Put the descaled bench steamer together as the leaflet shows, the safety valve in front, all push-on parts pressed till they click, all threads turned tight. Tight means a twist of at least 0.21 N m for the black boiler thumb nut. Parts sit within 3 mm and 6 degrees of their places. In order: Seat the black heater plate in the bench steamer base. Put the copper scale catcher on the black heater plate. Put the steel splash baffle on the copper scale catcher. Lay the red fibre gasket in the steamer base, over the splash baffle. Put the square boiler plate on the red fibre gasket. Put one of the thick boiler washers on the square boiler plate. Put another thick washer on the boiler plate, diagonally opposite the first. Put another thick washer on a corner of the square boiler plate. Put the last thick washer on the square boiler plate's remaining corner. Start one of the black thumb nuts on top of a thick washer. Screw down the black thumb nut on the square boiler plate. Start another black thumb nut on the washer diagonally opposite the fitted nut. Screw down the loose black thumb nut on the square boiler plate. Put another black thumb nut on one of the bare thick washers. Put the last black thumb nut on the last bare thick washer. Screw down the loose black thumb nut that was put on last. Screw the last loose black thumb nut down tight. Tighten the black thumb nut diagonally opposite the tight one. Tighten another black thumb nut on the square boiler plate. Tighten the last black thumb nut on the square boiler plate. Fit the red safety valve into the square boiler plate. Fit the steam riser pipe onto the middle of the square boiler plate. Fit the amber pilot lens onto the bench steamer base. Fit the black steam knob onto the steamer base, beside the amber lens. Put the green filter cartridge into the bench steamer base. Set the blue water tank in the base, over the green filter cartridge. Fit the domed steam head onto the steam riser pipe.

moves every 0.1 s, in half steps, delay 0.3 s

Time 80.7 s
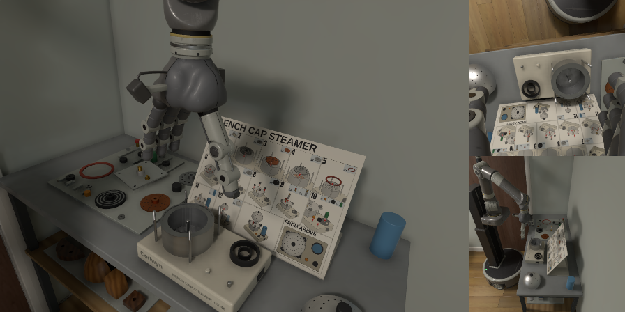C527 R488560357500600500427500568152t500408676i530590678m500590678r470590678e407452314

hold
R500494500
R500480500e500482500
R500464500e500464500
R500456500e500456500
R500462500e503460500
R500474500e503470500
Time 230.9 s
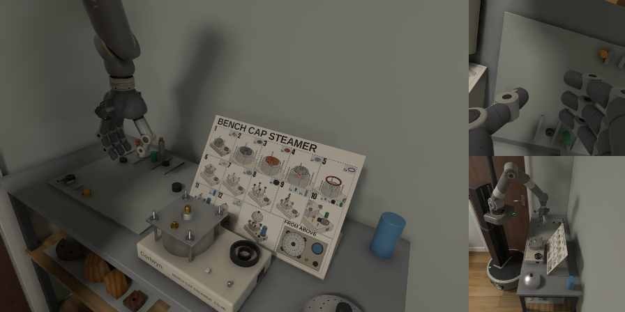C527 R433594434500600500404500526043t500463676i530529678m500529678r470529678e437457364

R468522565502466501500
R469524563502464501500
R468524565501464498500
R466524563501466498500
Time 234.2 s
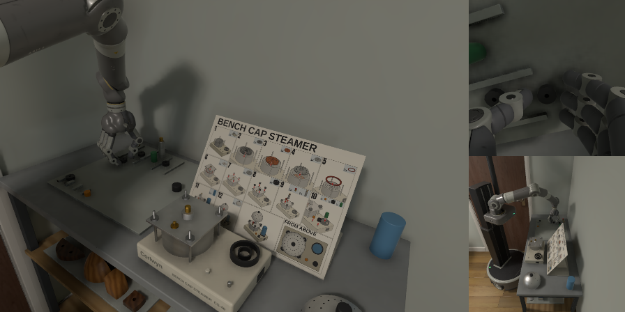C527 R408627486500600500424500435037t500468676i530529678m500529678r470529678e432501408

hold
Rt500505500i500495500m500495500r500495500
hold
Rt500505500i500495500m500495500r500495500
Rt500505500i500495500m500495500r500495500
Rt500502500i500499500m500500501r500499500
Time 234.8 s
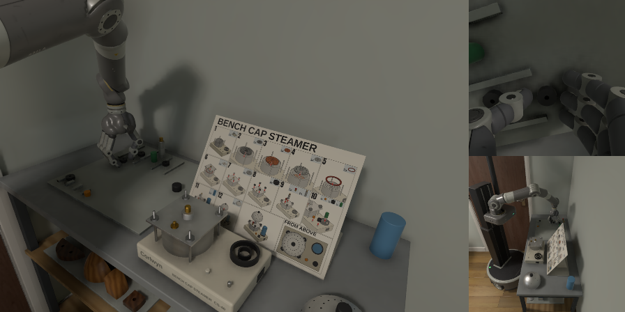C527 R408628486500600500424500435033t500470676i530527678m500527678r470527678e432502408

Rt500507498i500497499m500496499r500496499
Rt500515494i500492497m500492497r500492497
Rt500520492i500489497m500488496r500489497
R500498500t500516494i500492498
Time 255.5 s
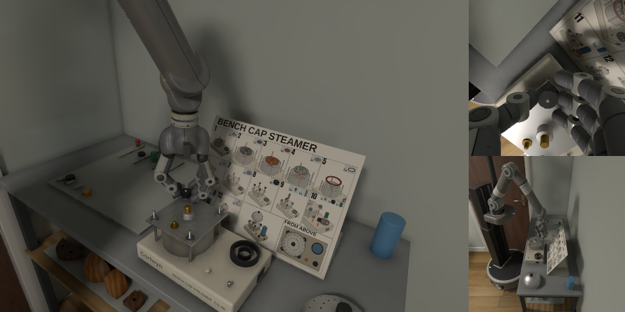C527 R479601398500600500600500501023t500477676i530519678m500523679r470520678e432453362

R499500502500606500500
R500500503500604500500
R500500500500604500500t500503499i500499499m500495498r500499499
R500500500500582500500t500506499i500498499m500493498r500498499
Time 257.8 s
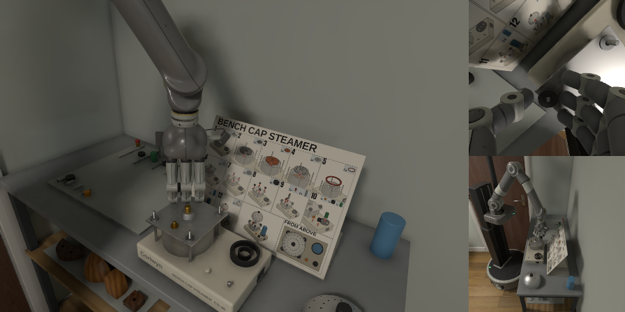C527 R479600398500600500532500405035t500470676i530528678m500528678r470527678e425453370

R500496503500396500500
R502498501500396500500
R500500500500396500500
R500500500500398500500
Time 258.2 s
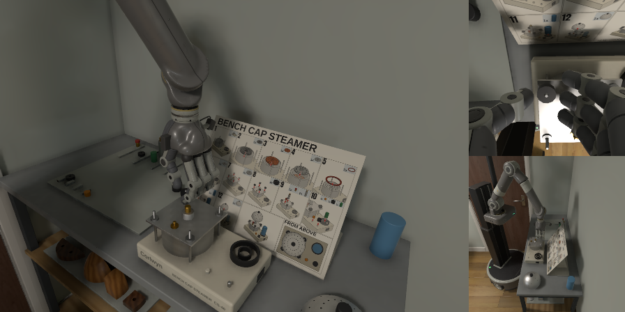C527 R479598398500600500590500456035t500470676i530528678m500528678r470528678e428452364

R500500500500398500500
R499500502502396501500
R500500500502396501500
R500500500500396500500
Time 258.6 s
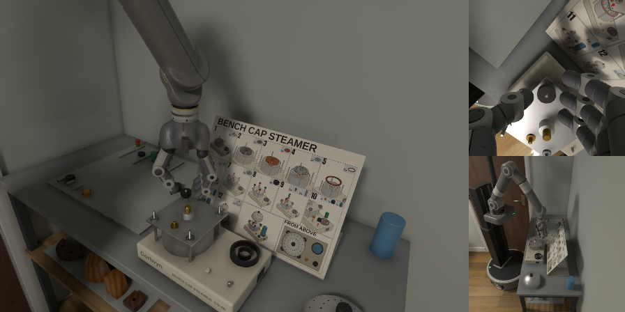C527 R479598398500600500594500534035t500470676i530528678m500528678r470528678e432452358

R500500500500396500500
R499500502500396500500
R500500500500398500500e525508468
R498502499500398500500
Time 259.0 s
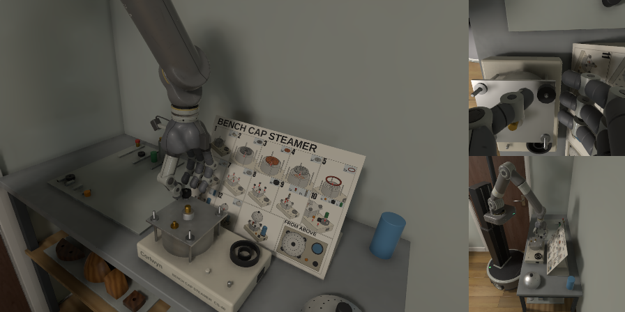C527 R479598398500600500550500587035t500470676i530528678m500528678r470528678e436452354

R500504500500396500500
R499510502500396500500
R500514500500398500500
R498512499500422500500
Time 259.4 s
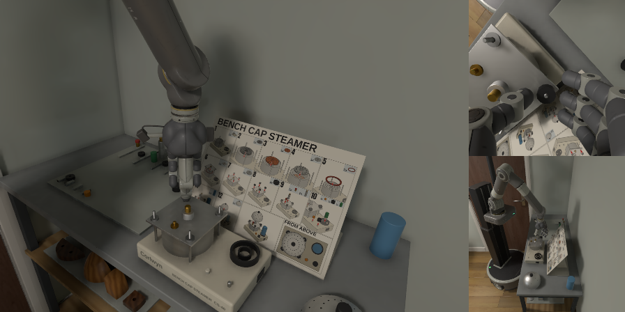C527 R479599398500600500473500596035t500470676i530528678m500528678r470528678e441454347

R498506499500462500500
hold
hold
hold
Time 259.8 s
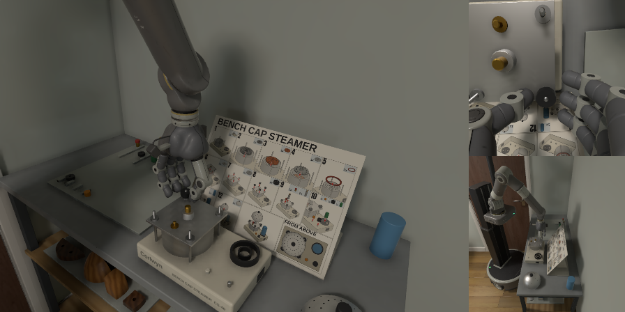C527 R479601398500600500420500559035t500470676i530528678m500528678r470528678e446457342

Rt500504500i500496500m500496500r500496500
hold
Rt500504500i500496500m500496500r500496500
Rt500504500i500496500m500496500r500496500
Rt500501500i500500501m500500501r500500501
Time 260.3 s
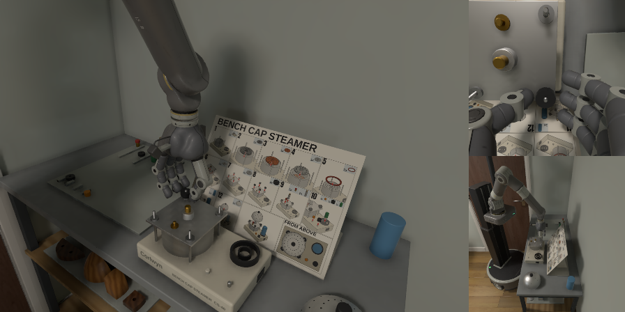C527 R479601398500600500420500559031t500471676i530526678m500526678r470526678e446457343

Rt500506498i500498499m500498499r500498499
Rt500515494i500493497m500493497r500493497
Rt500523491i500489496m500489496r500489496
Rt500521491
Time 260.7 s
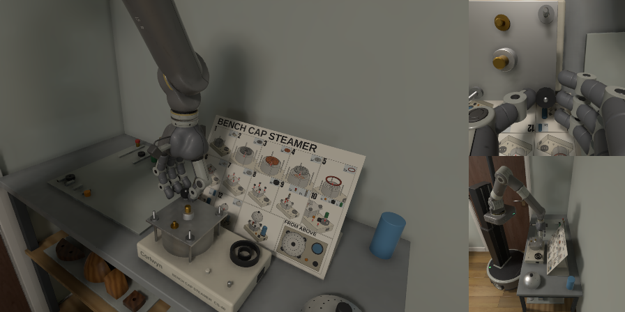C527 R479601398500600500420500560026t500474676i530523678m500523678r470523678e446457343

Rt500520492i500494499m500487497r500493499
R497498503500524500500t500518493m500486496r500497500
R499498502500566500500t500515495i500500501m500487497r500500501
R499498502500594500500t500511496i500502501m500490497r500502501
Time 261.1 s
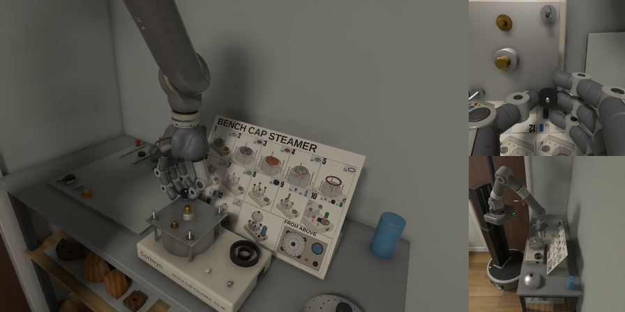C527 R479601397500600500420500560020t500479674i530513674m500523677r470513674e446457342

R499498502500604500500t500508497i500504501m500491498r500504501
R499500502500606500500t500505498i500505501m500493498r500505501
R499500502500606500500t500503499i500505502m500494499r500505502
R499500502500604500500t500502500m500495499
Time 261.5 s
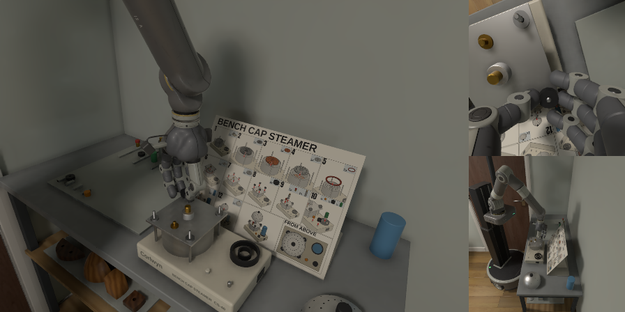C527 R479601397500600500451500587021t500479675i530512675m500523678r470512675e444456345

R499500502498604499500t500504499m500493498
R500500500497604500500r500501500
R500500500499604502500r500499500
R500500500500604500500m500494499r500499500
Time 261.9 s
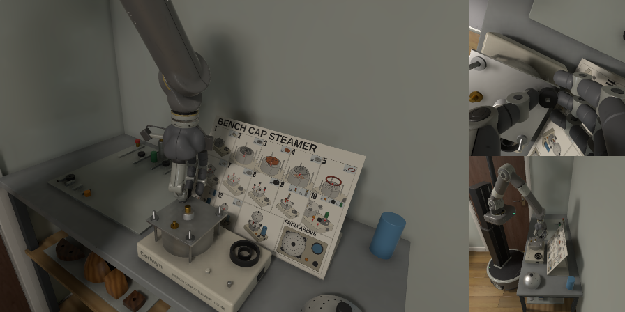C527 R479601397500600501538499592022t500477675i530518677m500523678r470517677e438453353

R500500500500604500500t500504499r500501500
R499500502500604500500r500501500
R500500500500604500500t500503499m500495499
R500500500500604500500
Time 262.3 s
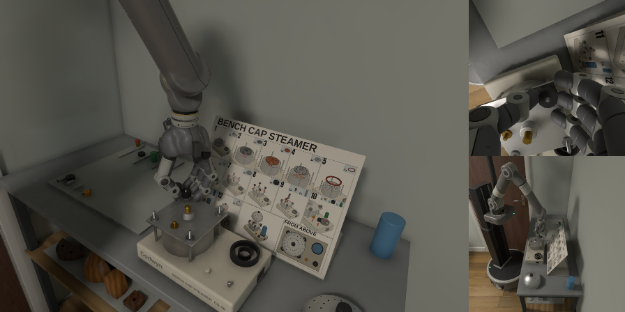C527 R479601398499600500593500537022t500478675i530518677m500523678r470517677e433453360

R500502500499604502500t500502499i500501500
R500502500499604502500r500501500
R500500500498604499500
R499500502498602499500t500504499m500494498e479504527
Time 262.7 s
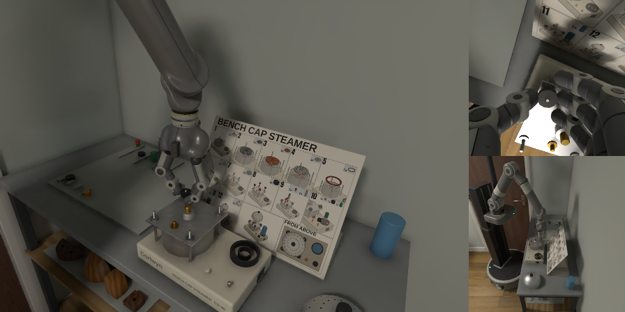C527 R479601398500600501591501459022t500477676i530518677m500523678r470518677e429453366

R500502503500602500500t500506498i500499500m500494498r500499500
R502500501500580500500i500498500m500493498r500498500
R500500500500538500500
Rt500505499i500499500
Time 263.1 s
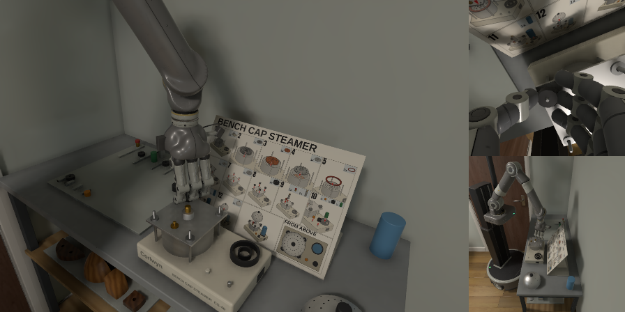C527 R479601398500600500535500406022t500477675i530519677m500523678r470519677e424454372

Rt500504499m500494498
Rt500503499i500501500r500501500
Rt500502499m500497499
Rt500500499i500499500m500499500r500499500
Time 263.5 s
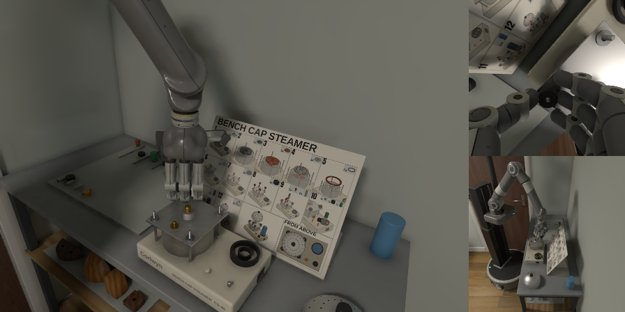C527 R479601398500600500508500400022t500478675i530517677m500523678r470517677e423454374

Rt500499500i500501500m500501500r500501500
Rt500497500i500503500m500503500r500503500
Rt500496500i500505500m500504500r500505500
Rt500494500i500508500m500505500r500508500
Ri500507501m500503500r500507501
Ri500505501m500501500r500506501
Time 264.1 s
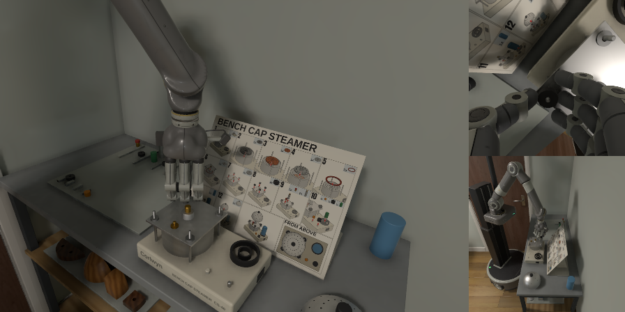C527 R479601398500600500509500400028t500475675i530520677m500526678r470520677e423454374

hold
Ri500502500
R500496500500476500500
R500490497500432500500
R501486496500402500500
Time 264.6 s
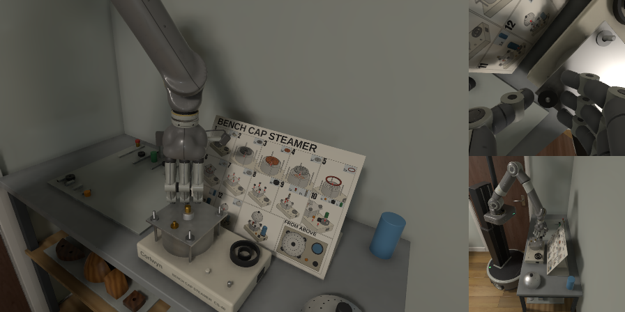C527 R479601398500600500509500400035t500470675i530527678m500529678r470527678e423454374

R503488497500394500500
R503492500500394500500
R500496500500392500500
R500498500500394500500
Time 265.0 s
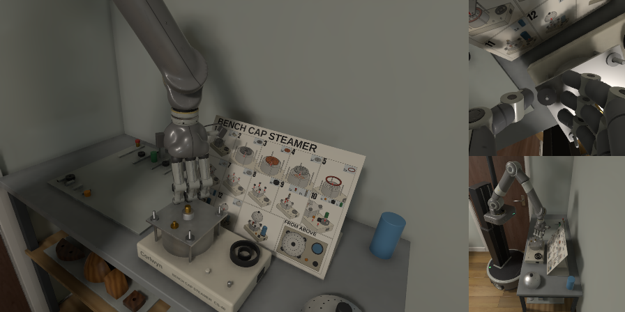C527 R479599398500600500559500419035t500470675i530528678m500529678r470528678e426452367

R500500500502394501500
R500500503502394501500
R500500500500394500500
R500500500500392500500
